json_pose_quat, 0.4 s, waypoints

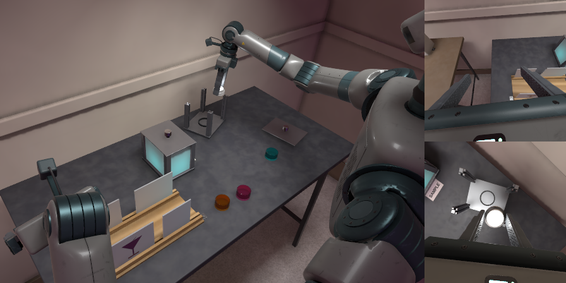R 677 -538 183, 13 2 -99, 12 -99 0, 53. L 646 374 345, 69 -24 -69, -29 -96 4, 128. Camera 204 622 908, 30 -72 -63, -90 -44 8
{"right": {"position": [0.677, -0.538, 0.183], "rotation": [0.006, -0.996, -0.061, -0.065], "gripper": 0.053}, "left": {"position": [0.646, 0.374, 0.345], "rotation": [0.076, 0.909, -0.129, 0.388], "gripper": 0.128}}

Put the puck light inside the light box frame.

{"right": {"position": [0.708, -0.497, 0.094], "rotation": [0.002, -0.998, 0.005, -0.068], "gripper": 0.043}}
